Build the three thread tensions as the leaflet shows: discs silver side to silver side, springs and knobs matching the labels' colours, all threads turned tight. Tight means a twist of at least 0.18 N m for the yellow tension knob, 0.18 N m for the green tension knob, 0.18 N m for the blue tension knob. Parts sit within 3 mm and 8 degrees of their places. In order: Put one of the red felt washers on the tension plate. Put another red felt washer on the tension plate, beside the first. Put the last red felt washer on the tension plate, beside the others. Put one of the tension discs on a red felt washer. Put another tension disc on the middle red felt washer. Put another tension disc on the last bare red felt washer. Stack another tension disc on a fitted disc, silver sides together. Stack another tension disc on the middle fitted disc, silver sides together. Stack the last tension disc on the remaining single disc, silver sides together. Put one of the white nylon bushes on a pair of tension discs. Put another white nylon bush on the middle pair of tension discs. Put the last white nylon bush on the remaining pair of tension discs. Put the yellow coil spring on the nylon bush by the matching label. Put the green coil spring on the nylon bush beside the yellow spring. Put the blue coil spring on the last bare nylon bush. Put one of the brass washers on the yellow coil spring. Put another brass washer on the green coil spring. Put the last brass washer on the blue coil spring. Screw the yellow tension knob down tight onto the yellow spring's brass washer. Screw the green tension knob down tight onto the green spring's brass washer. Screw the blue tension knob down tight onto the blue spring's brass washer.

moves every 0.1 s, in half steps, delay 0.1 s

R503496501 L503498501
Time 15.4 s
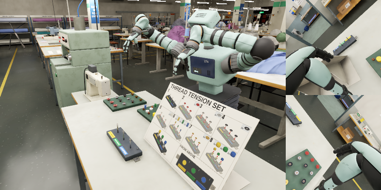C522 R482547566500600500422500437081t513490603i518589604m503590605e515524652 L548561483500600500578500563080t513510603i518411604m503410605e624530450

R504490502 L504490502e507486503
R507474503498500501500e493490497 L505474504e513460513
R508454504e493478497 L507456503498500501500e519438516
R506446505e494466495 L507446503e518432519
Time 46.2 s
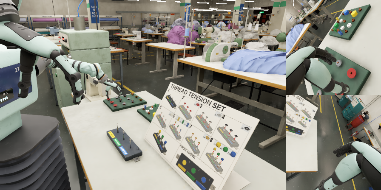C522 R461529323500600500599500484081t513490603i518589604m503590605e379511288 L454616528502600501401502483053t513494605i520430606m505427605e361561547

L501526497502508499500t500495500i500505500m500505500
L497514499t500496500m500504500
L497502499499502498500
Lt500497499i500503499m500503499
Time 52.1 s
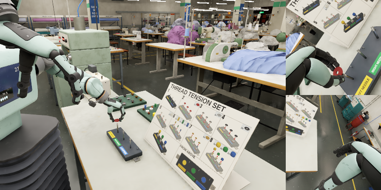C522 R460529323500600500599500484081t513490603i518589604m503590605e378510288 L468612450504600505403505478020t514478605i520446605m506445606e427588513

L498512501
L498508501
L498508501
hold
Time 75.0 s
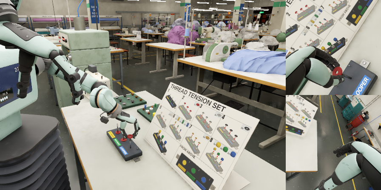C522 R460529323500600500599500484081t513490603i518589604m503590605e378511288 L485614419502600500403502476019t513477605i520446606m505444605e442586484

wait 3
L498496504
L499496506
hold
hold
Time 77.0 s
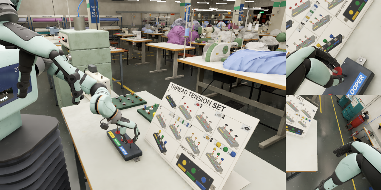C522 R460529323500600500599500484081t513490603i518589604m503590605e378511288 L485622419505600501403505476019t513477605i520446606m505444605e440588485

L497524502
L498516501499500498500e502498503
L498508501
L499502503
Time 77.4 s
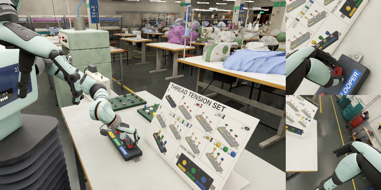C522 R460529323500600500599500484081t513490603i518589604m503590605e378511288 L485626419506600501403506477019t513477605i520446606m505444605e440589486

hold
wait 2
Lt500496499i500503499m500502499
L497496502499502498500t500499500i500501500m500501500
L497496502499504498500t500501500i500499500m500499500
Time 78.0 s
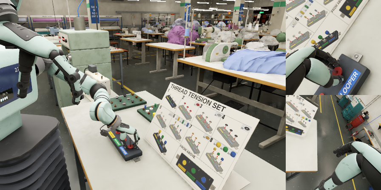C522 R460529323500600500599500484081t513490603i518589604m503590605e378511288 L485626419506600500403506477020t513478605i520446606m505444605e440589486

Lt500501500i500498500m500498500
L498494501t500502500i500497500m500497500
L498488501t500503500i500497500m500497500
L498476501t500506500i499492500m500494500
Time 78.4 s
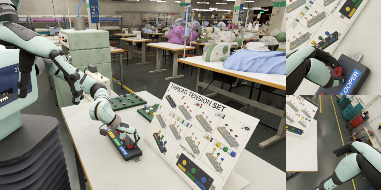C522 R460529323500600500599500484081t513490603i518589604m503590605e378511288 L485625419506600500403506478025t513480605i521443606m505441605e440588487

L498460504t500504500i499494499m500496500
L499442516500498500500i500496499
L498434533500494500500e506486515
L496450566501488502500e495490539
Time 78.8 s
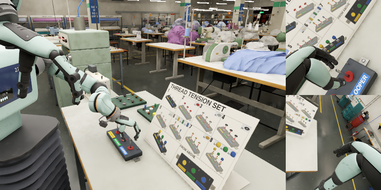C522 R460529322500600500599500484081t513490603i518589604m503590605e378511288 L485614422506600500403506476034t512484605i520437605m505437605e441587489

L496472597501482502500e482498563
L495488610501478502500e473500574
L492496612501478502500e468496578
L491498611501478502500e464490578
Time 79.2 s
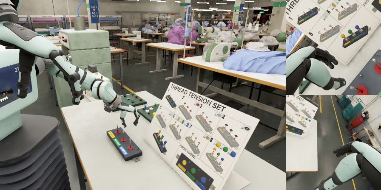C522 R460529323500600500599500484081t513490603i518589604m503590605e378511288 L484611444505600500407505463034t512484605i520437605m505437605e435586504

L490498609501478502500
L488498610501478502500
L485500609501478502500
L485500609501480502500
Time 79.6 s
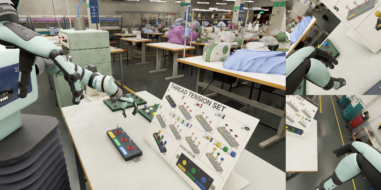C522 R460529323500600500599500484081t513490603i518589604m503590605e378511288 L481611468504600501415504448034t512484605i520437605m505437605e425582521

L485498609501480502500
L483498606501478502500
L482498605500478500500
L480496606500480500500
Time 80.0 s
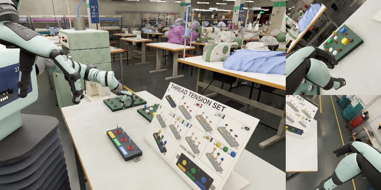C522 R460529323500600500599500484081t513490603i518589604m503590605e378511288 L478611492503600501424503435034t512484605i520437605m505437605e413573536

L479496607501480502500
L477498605501478502500
L476502606501478502500
L475508605503480501500
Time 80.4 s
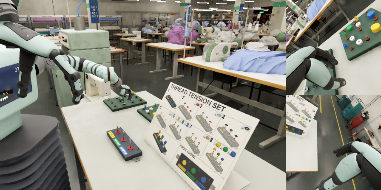C522 R460529323500600500599500484081t513490603i518589604m503590605e378511288 L473611515502600501435502424034t512484605i520437605m505437605e399561545

L474514600503480501500
L477524583501486502500
L481534564
L489536537502498499500
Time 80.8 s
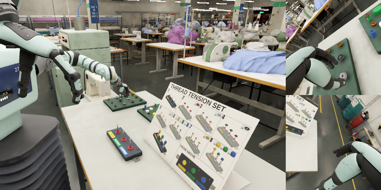C522 R460529323500600500599500484081t513490603i518589604m503590605e378511288 L468617534501600502443502418034t512484605i520437605m505437605e390556549

L495530513
L497516499
hold
hold
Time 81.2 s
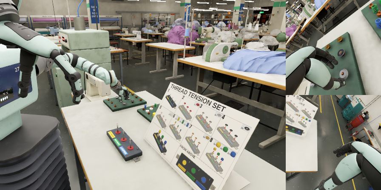C522 R461529323500600500599500484081t513490603i518589604m503590605e378511288 L468622535502600502443503418034t512484605i520437605m505437605e389559548

hold
hold
hold
L499496498
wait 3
L498510501
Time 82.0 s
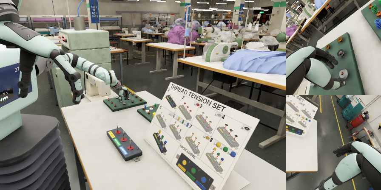C522 R460529323500600500599500484081t513490603i518589604m503590605e378511288 L468622535502600502443503418034t512484605i520437605m505437605e389559548

L498520501
L500520500
L499514498
L497506499
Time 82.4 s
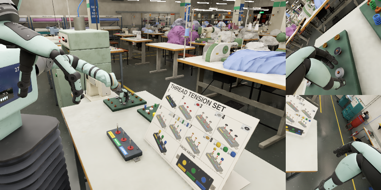C522 R461529323500600500599500484081t513490603i518589604m503590605e378511288 L468626535502600502443503418034t512484605i520437605m505437605e389563547

hold
hold
hold
Lt500493500i500505500m500505500
hold
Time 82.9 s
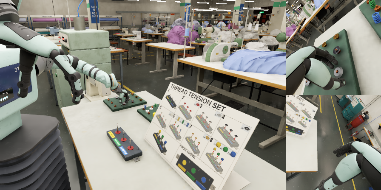C522 R460529323500600500599500484081t513490603i518589604m503590605e378511288 L468627535502600502443503418032t512483605i520438605m505438605e389563547

Lt500494500i500505500m500505500
Lt500495500i500505500m500505500
Lt500495500i500505500m500505500
Lt500500499i500503500m500506500
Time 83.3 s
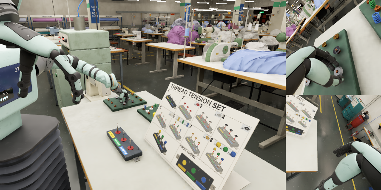C522 R460529323500600500599500484081t513490603i518589604m503590605e378511288 L468627535502600502443503418020t512477605i521444605m505444606e389563547

Lt501496498i499501499m500501499
Lt501491497i499502499m500502498
L498494501
L497486499
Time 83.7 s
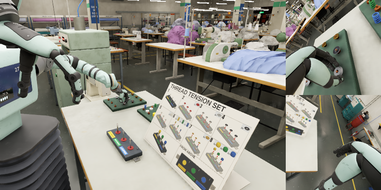C522 R460529323500600500599500484081t513490603i518589604m503590605e378511288 L468626535502600502443503418019t513476604i520443605m505445605e389563547

L499472498t501494499i500504499
L499460496
L500450478500504500500i499504499
L501440451500514500500e517464503
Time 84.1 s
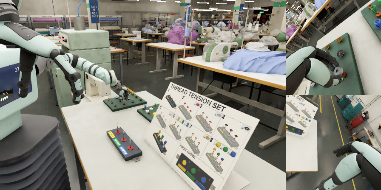C522 R460529323500600500599500484081t513490603i518589604m503590605e378511288 L468619533502600502442503419019t513476604i520444605m505445605e390558548

L504446425500522500500
L507464408500526500500
L513482399498528501500
L516492397498528501500
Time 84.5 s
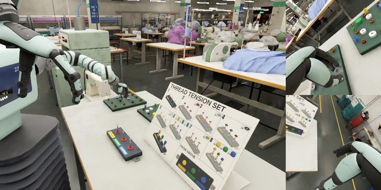C522 R460529323500600500599500484081t513490603i518589604m503590605e378510288 L471611514502600502428503431019t513476604i520443605m505445605e397558547

L516496397498528501500
L518496398500530500500
L515496398499530498500
L509498397497528499500
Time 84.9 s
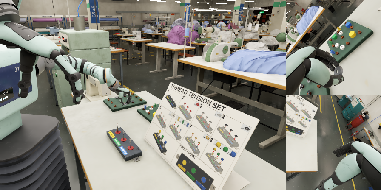C522 R461529323500600500599500484081t513490603i518589604m503590605e378510288 L475611492502600502414503448019t513476604i520443605m505445605e409569539

L504498396498528501500
L498496397498530501500
L489498399497530499500
L479500398499528498500
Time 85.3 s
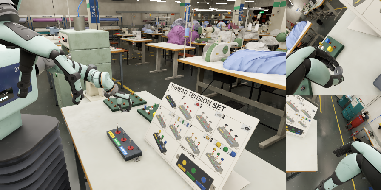C522 R461529323500600500599500484081t513490603i518589604m503590605e378510288 L475611469502600501405503468019t513476604i520443605m505445605e419579528

L473500407499520498500
L471500425498510501500
L475504449
L482508471t500494499
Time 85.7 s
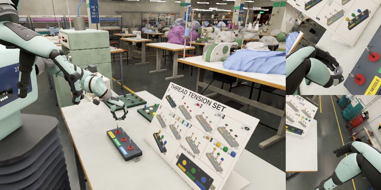C522 R460529323500600500599500484081t513490603i518589604m503590605e378510288 L469612452502600501403503477019t513476604i520443605m505445605e425586517

L488508486
hold
hold
hold
hold
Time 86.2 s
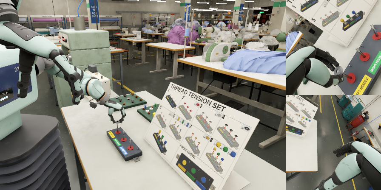C522 R460529323500600500599500484081t513490603i518589604m503590605e378510288 L468613450502600501403502477019t512476604i520443605m505445605e425588515

hold
L498498501
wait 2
L497502502
L494508502
L494510502
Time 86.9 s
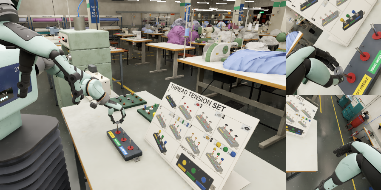C522 R460529323500600500599500484081t513490603i518589604m503590605e378510288 L468614450502600501403502477019t512476604i520443605m505445605e425588515

L497508502
L498502501499500498500
hold
hold
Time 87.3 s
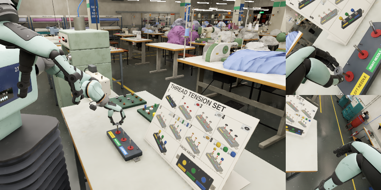C522 R460529323500600500599500484081t513490603i518589604m503590605e378510288 L468616450503600500403503477019t512476604i520443605m505445605e424589516

L498506501
L498514501
L498526501
L498534501
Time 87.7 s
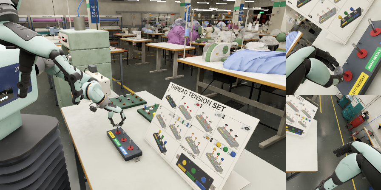C522 R460529323500600500599500484081t513490603i518589604m503590605e378510288 L468619450503600500403503477019t512476604i520443605m505445605e423589516

L498532501
L498524501
L498516501
L498510501
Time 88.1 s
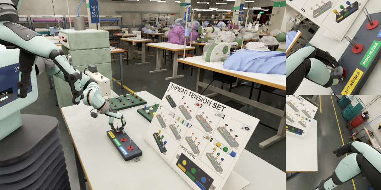C522 R460529323500600500599500484081t513490603i518589604m503590605e378510288 L468626450503600500403503477019t512476604i520443605m505445605e421591516

hold
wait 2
Lt500497499i500502500m500501500
L498498501500502500500t500499500i500501500m500501500
L497496499500504500500t500501500i500499500m500499500
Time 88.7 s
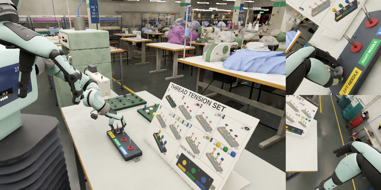C522 R460529323500600500599500484081t513490603i518589604m503590605e378510288 L468626450503600500403503478019t512476604i520443605m505445605e421591516

Lt500502500i500498500m500498500
L498494501t500502500i500497500m500497500
L498488501t500503500i500497500m500497500
L498476501t500506500i500496500m500496500e511492502
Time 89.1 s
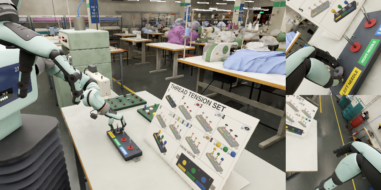C522 R460529323500600500599500484081t513490603i518589604m503590605e378510288 L468626450503600500402503479024t512478605i520441605m505442605e421590517

L499464503i500498500m500496500
L511448512500498500500t501503500
L523436526500494500500
L536450548500488500500
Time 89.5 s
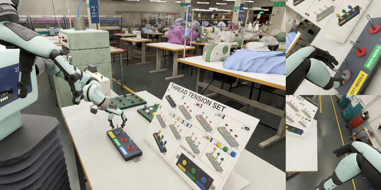C522 R460529323500600500599500484081t513490603i518589604m503590605e378511288 L470617452503600500402503478032t512483605i520438605m505438605e424586518

L549470568500486500500
L550484584500484500500
L544490593500482500500
L535494597502480499500
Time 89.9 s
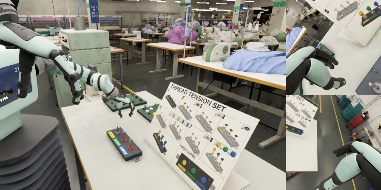C522 R460529323500600500599500484081t513490603i518589604m503590605e378511288 L480611468502600500406502467032t513483605i520438605m505438605e421578527

L523496598502480499500
L511496601502480499500
L502496603502480499500
L492498602500480500500
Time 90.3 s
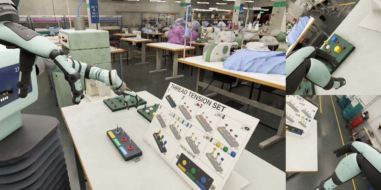C522 R460529323500600500599500484081t513490603i518589604m503590605e378511288 L485611490502600501412502453032t513483605i520438605m505438605e413570537

L485498602500480500500
L481498603502482499500e450446537
L478498602502482499500
L475496602502480499500
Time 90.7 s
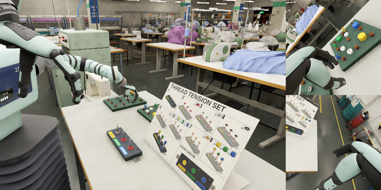C522 R460529323500600500599500484081t513490603i518589604m503590605e378511288 L482611513502600501419502441032t513483605i520438605m505438605e401558546

L474498600500480500500
L476500599501480502500
L478502602503480501500
L483508599502482499500
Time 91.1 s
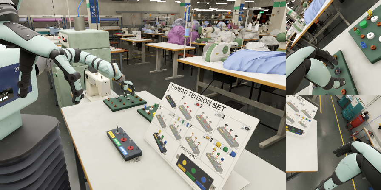C522 R460529323500600500599500484081t513490603i518589604m503590605e378511288 L477611535502600501429502430032t513483605i520438605m505438605e392547549

L487516594502482499500
L491526579503488501500
L496532558500494500500
L497532531
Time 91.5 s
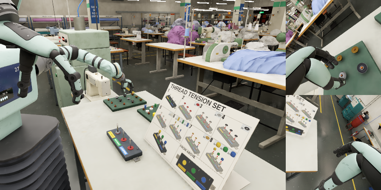C522 R460529323500600500599500484081t513490603i518589604m503590605e378511288 L474616554502600502437502423032t513483605i520438605m505438605e389549550

L497528509
L499514498
L499502498
hold
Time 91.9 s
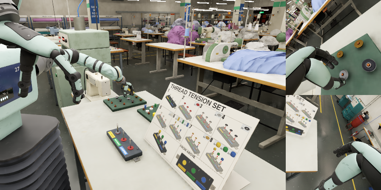C522 R461529323500600500599500484081t513490603i518589604m503590605e378511288 L474622557502600502437502422032t513483605i520438605m505438605e389553549

hold
hold
hold
L496496498
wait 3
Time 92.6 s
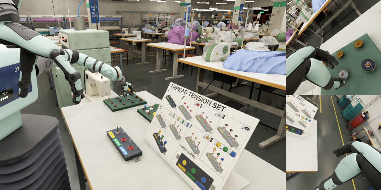C522 R460529323500600500599500484081t513490603i518589604m503590605e378511288 L474622556502600502437502422032t513483605i520438605m505438605e389553549

L499508498
L499520498
L497520499
L497514499
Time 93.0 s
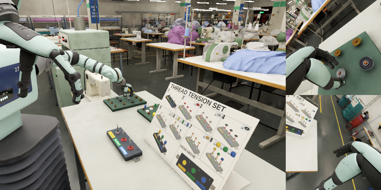C522 R461529323500600500599500484081t513490603i518589604m503590605e378511288 L474625556502600502437502422032t513483605i520438605m505438605e389556549

L497506499
hold
hold
Lt500496500i500503500m500503500
Lt500494500i500505500m500505500
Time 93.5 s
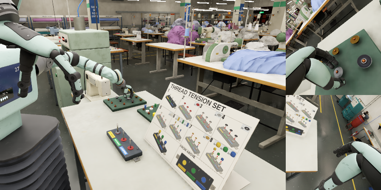C522 R460529323500600500599500484081t513490603i518589604m503590605e378511288 L474626556502600502437502422031t513482605i520439605m505438605e389557549

Lt500494500i500505500m500505500
Lt500495500i500505500m500505500
Lt500496500i500505500m500505500
Lt500500499i500501500m500501500
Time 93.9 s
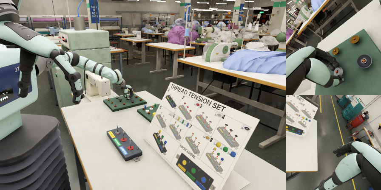C522 R460529323500600500599500484081t513490603i518589604m503590605e378511288 L474626556502600502437502422021t513478605i520444606m505444605e389557549

Lt500495498i499502499m500501499
Lt500492498i499502499m500502499
hold
L499488498i500503499m500503499
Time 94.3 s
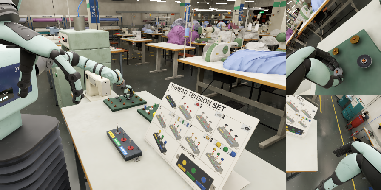C522 R460529323500600500599500484081t513490603i518589604m503590605e378511288 L474627556502600502437502422020t513476604i520444605m505444605e389557549

L499478498t500496499i500502499m500502499
L498466497
L498456489
L504444463500502500500
